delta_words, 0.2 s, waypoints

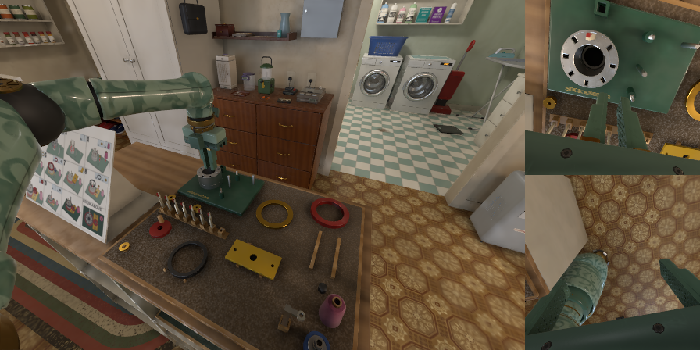R 447 238 24, -1 100 -1, 91 0 -41, 110. L -159 336 496, 0 100 1, 91 1 -42, 14. Base. Camera 470, 0 60 80, 100 0 0

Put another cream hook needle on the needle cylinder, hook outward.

R right 0 tipaway 0 L right 6 down 9 near 48 tipnear 1 B500500500
